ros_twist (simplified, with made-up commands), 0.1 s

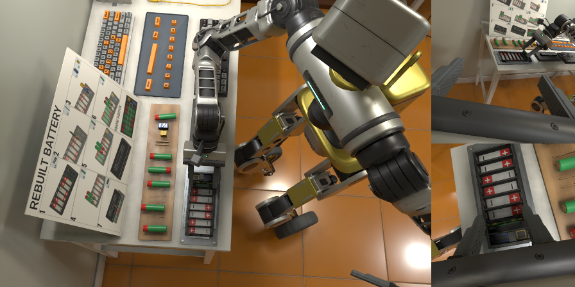R 378 8 51, 26 52 -82, 89 -45 0, 55. L 224 407 238, 63 -72 -29, -74 -67 4, 110. Base. Camera 499 264 1059, -18 -32 -93, -92 40 4

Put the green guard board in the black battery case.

right_twist: {linear: {x: 0.002, y: -0.010, z: -0.021}, angular: {x: 0.00, y: 0.00, z: 0.00}}
right_gripper: {position: 0.045}
left_twist: {linear: {x: 0.000, y: 0.000, z: 0.000}, angular: {x: 0.00, y: 0.00, z: 0.00}}
left_gripper: {position: 0.110}
cmd_vel: {linear: {x: 0.000, y: 0.000}, angular: {z: 0.00}}
